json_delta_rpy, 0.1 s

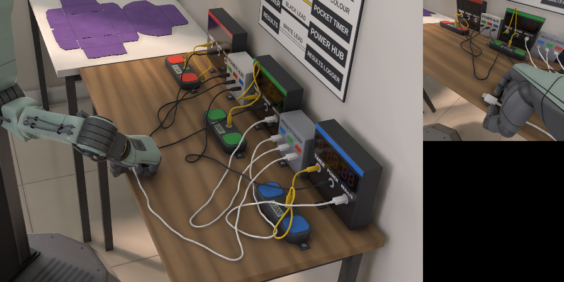R 345 99 777, -31 20 -93, 54 84 0, 13, tips 23 34 128, 23 79 130, 7 52 89, -13 49 79. Base. Camera 1005 -902 1702, -34 75 -57, 90 43 4

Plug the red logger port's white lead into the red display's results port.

{"arm": {"grip": 0.07, "thumb": {"thumb_x": -0.3, "thumb_y": 1.6, "thumb_z": -0.1}, "index": {"index_x": 0.0, "index_y": -1.5, "index_z": -0.1}}}
